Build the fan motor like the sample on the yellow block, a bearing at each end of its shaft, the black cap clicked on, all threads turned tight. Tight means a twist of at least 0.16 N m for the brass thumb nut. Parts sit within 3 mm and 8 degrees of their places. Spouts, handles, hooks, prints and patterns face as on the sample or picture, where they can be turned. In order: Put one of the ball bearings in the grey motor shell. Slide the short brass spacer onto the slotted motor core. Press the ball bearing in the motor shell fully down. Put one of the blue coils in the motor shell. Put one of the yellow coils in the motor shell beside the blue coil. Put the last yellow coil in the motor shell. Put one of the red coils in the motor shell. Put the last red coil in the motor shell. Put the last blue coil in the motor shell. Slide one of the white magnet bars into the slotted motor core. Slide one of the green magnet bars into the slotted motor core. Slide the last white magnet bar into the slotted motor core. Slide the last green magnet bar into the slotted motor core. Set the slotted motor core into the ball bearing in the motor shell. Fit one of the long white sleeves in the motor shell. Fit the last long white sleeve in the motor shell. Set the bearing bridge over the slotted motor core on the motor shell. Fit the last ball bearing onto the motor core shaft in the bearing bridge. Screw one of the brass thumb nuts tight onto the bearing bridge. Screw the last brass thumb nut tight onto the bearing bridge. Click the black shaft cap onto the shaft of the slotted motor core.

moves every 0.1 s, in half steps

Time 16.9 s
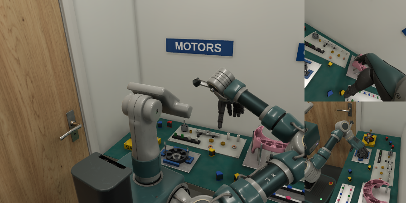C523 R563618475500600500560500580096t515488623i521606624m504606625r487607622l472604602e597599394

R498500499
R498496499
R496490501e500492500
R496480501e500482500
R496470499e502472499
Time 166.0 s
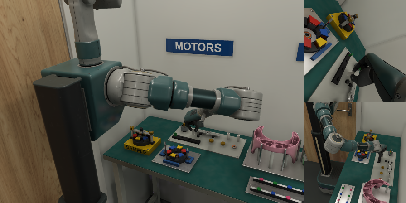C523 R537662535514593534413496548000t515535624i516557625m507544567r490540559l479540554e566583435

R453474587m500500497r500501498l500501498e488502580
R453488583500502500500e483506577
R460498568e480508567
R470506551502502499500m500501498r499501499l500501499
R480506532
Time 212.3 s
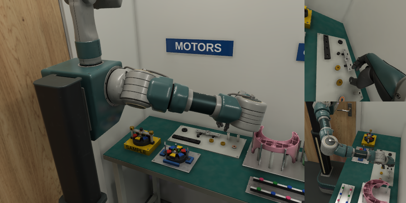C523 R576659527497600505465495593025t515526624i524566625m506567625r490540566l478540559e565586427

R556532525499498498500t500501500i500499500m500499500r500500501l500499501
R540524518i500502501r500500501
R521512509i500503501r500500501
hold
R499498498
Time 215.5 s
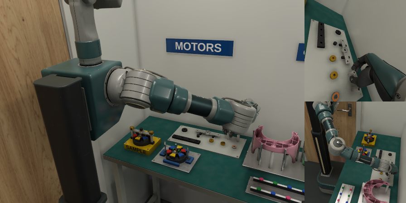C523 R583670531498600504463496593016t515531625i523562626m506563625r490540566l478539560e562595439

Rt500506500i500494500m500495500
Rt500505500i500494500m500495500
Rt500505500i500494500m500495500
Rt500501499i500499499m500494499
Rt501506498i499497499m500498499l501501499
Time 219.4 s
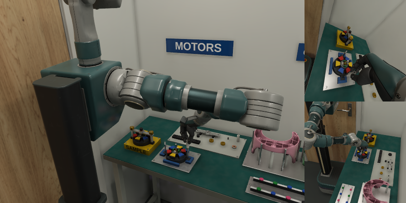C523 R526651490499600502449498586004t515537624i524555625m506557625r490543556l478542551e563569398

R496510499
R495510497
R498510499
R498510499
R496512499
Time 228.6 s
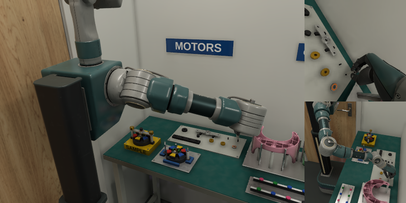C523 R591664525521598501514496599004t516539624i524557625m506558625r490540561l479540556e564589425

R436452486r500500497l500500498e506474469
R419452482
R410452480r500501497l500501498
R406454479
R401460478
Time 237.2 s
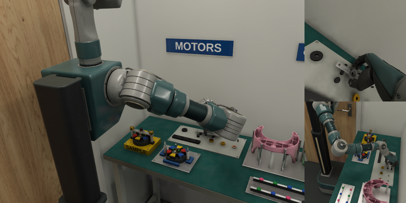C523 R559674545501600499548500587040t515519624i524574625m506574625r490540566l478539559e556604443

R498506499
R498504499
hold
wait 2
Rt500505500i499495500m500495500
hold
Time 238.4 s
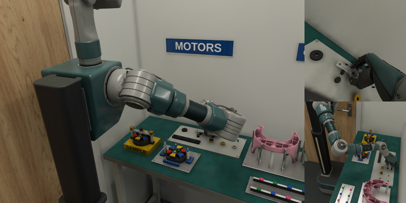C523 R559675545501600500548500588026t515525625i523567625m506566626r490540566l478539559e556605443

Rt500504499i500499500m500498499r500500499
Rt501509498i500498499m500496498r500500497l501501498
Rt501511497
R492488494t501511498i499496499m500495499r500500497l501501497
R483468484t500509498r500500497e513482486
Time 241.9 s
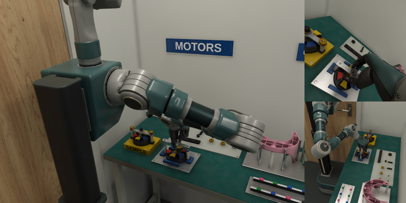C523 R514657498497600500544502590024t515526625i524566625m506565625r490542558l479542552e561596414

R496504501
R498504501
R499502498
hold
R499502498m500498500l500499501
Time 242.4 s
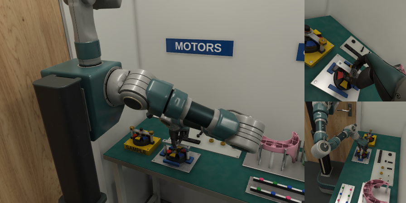C523 R514658498497600500544502590024t515526625i524566625m506565625r490542558l479542552e560597414

R498504499
R498508499
R496510499
R498510501
R498510501
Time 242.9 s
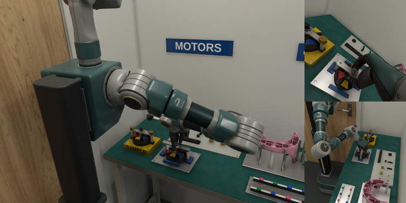C523 R514660498497600500544502590024t515526625i524566625m506565626r490542558l478541553e560598414

R498510499t500508499m500497499
R498510499
R498510499
R498510501
hold
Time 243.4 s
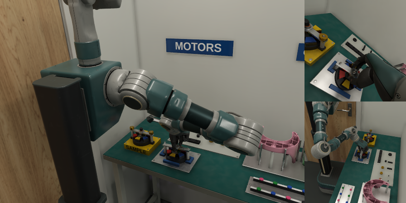C523 R514663498497600500544501590023t514527625i524566625m506565625r490542558l478541553e559599414

R498498499t501508498m500497499l500500499
Rt502508498i499496500r499500499
Rl500501499
Ri499495499
hold
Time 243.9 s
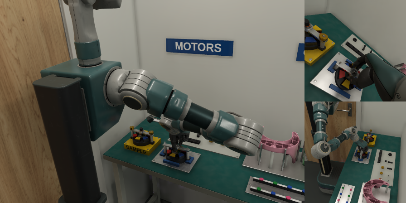C523 R514663497497600500544502590023t515527625i524566626m506565626r489542557l478541552e559599414

hold
Rt502507498i499497499r500500499
R498496501t501503500i500499500m500499500
R498494501t500499500i500501500m500501500r500500501
R498490501t500499500i500501500r500500501
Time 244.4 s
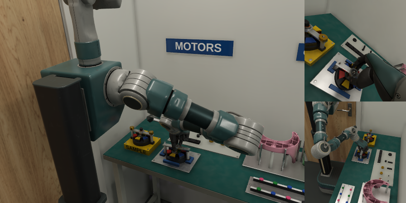C523 R514662498497600500544502590025t515526625i524567626m506565626r490542558l478542552e560598414

R496476499t500498500i500502500m500502500
R496460499t500498500i500502500m500503500
R498452499t500496500i500504500m500505500
R498456499m500505500r500498503l500498503
R496472499r500499505l500499503
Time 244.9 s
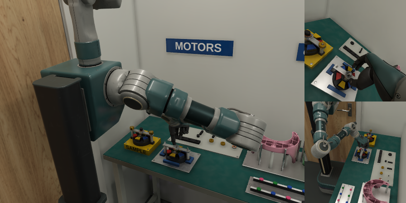C523 R514652498497600500544501590034t514522625i524571626m506571626r490541559l478540553e561595414

Rr500500504l501498505
Rt501500500r500500504l501499504
Rr500500502l501499504
Rr500500502l500500501
Rt500497500i499505501m500496497r500499501
Rt500487502i497516502m499482486
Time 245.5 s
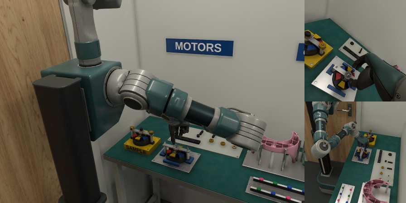C523 R514652498497600500544502590036t515521625i524572626m506571625r490541565l478539558e561595414

Rt500475500i496527500m499473468r500499501
Rt500471498i495528497m500478458r500500501l501500501
Rt500478497i494519496m501489464
Rm501498480
Ri497502499l500500501
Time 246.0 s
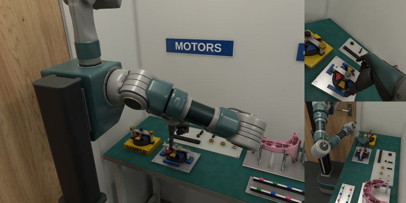C523 R514652498497600500544502590071t515489623i516606624m506543577r490540566l479539559e561595414

Rm500500498
R502498499t500502501i499497501m500500499
R519494503500506500500t500508502i500493502
R542492510500512500500t500513501i500487501
R564492514499520498500t500513501i500486499
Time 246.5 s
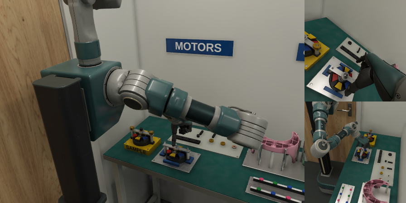C523 R518651499497600500548502588062t515494624i515598626m506544575r490540566l478539560e562593413

R581496516499528498500i500489495
R591498517501536498500i500489487
R596498518501540498500t500501497i501489484
R596498518501544498500t500505493i501490487
R596500518501546498500t500509486i501491494e503498512
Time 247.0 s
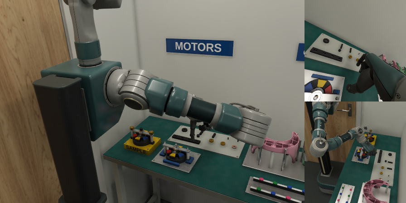C523 R543651503498600501574501567040t515505623i516577609m506544574r490540566l478539560e563589412

R596504520501546496500t501511484i501497499e502504522
R594510519499546496500t501511487i500496500
R589526518499546496500t501510494i500498500
R585540517499546496500t499500501i500496499m500500499l500500499
R576554515499542496500t500501500i500499500m500500499l501500500
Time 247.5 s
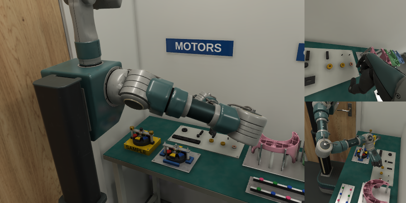C523 R568657509501600500595499531022t516520607i517571608m506544574r490540566l478539560e562594420

R568562513501538498500t500499499m500500499
R556564510501532498500t501503497i501498499r500500499l500500499
R550556510499526498500t501502499i500501500m500500501r500500501l500500501
R539544508499518498500t500501500i500499500r501500500l500500501
R531532506499512498500t500502501i499501501r500500501l500500501e494512524
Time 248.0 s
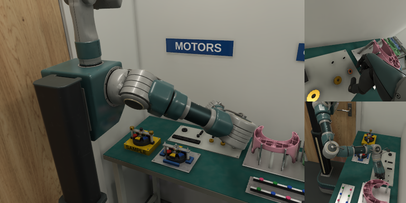C523 R584672512502600500600498504021t517521606i517570607m506544574r490540566l479539560e558603430

R515516502t500502500
Ri500501500
R498498499
hold
R498500501
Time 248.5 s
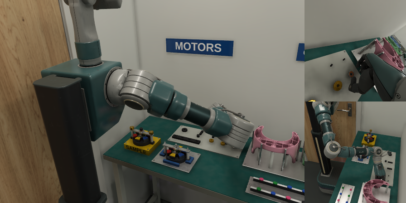C523 R586674512502600499600498502019t517523606i517571607m506544574r490540566l478539560e558604431

R496508501501500498500
R494518502
R496522499
R498520499
R498514499
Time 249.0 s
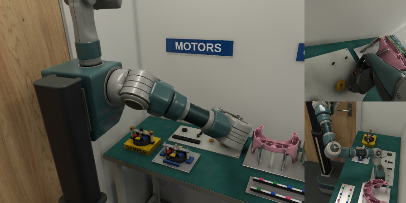C523 R586679513503600500600497502019t517523606i517571607m506544574r490540566l478539560e557606432

R498510501
R498506501
R498506499
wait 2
Rt500499501
hold
Rt500502501i500497500
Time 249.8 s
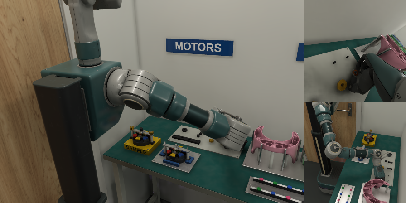C523 R586681513503600500600497502019t517523606i517571607m506544574r490540566l478539560e556606432

Rt501504501i501495501
hold
Rt501504500i501495500
Ri500495500
Rt500502500i500495500
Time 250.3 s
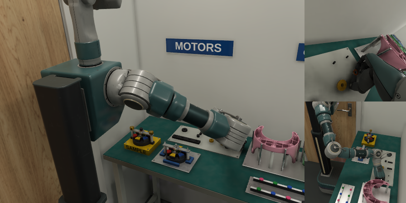C523 R586681513503600500600497502011t517528606i518563608m506544574r490540566l478539560e556606432

Rt500502500i500495500
Rt500503500i500495500
Rt500499500i500499499
Rt500502499i500498498m500500498r500500498l501500498
Rt501504498i501496497m500500497r500500497l501500497
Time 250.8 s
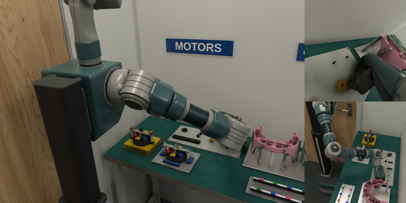C523 R586681513503600500600497502008t517529605i518561607m506544573r490540565l479539559e556607432

Rt501505499i501495498m500500497
R498500499t500505499i501493498m500500497r500500497l501500497
R498494499m500500497r500500497
R496484499500498500500m500500497l501500498
R482466496500492500500m500500497r500500497l500500498
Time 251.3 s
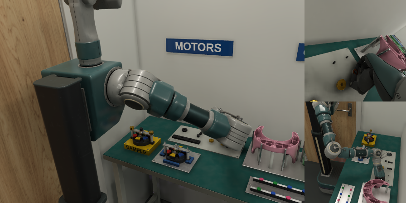C523 R586679513503600500600497503007t518531606i518562608m506544569r490540561l479539555e557606432

R469450494500482500500
R449438489500468500500m500500497r500501497l500500498
R437430488500456500500
R430426485500448500500m500500497r500501498l500501498e523442444
R426430484500442500500
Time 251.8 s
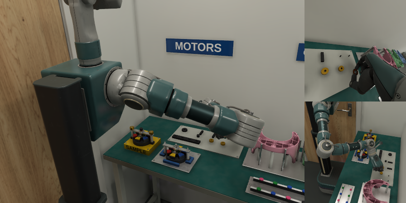C523 R571661510503600501592496538007t518531606i518562608m506544565r490541558l479540553e562596421

R419442484500438500500
R413458484498436501500m500501498r500501499l500501499
R411474482498436501500
R408488481501438502500
R406496479501438502500r499501499l500501499
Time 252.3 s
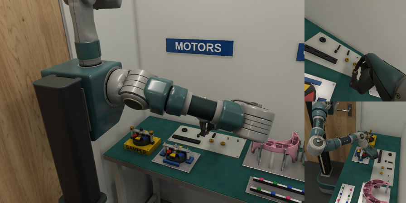C523 R548653505502600502556497582007t518531606i518562608m506545562r490542557l478541551e564585409

R402498480501438502500
R397500479501438502500
R397500479500442500500
R406502481500450500500
R415504483501460502500
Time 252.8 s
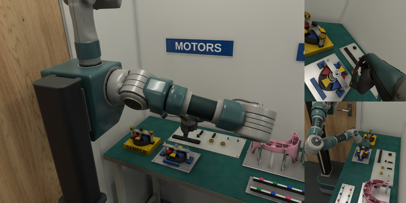C523 R523653500500600503508497600007t518531606i518562608m506545562r490542556l478542551e563583406

R432506487501474502500
R449508489500486500500
R471506493500494500500
hold
hold
R498498501
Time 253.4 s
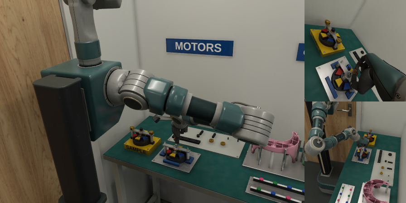C523 R514654498499600503498497600007t518531606i518562608m506545562r490542556l478542551e563586407

hold
R498504501
R498510501
R498512499498500501500
R498510499e501496504
R496510499
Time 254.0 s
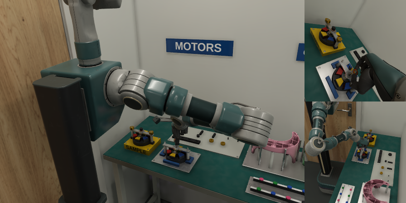C523 R514657498499600503498497600007t518531606i518562608m506545562r490542556l478542551e563587408

R496512501
R498512499
R498510499
R498510499
R498510501
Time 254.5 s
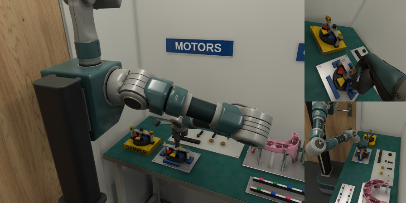C523 R514660498499600503499497600007t518531606i518562608m506545562r490542556l478542551e562588408

R498508501
R496508501t498503498i502492496r500501500
R498508499
R498510499
R498508499
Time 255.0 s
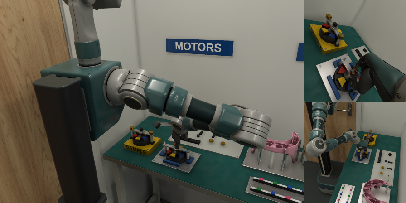C523 R514662498499600503498497600007t517531606i519562609m506545562r490543556l478542551e562589408

R498506501
hold
R498500499
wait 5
Rt500503499i501494497
R498498501t500501499i500497499
Rt500499500i500501500
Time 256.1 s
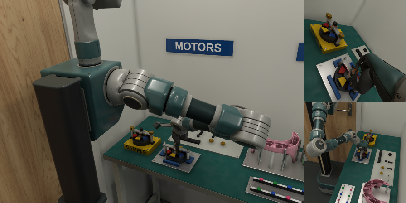C523 R514663498499600502499498600007t517531606i519562609m506545562r490543556l478542551e562590409

R498498501
Rt500498500i500502500
Rt500497500i500502499
Rt499496500i499504500
Ri500503500
R498498499t500499500i500502500m500499505r500498503l501498504
R498494499i499501500m500499506r500499503l500499503
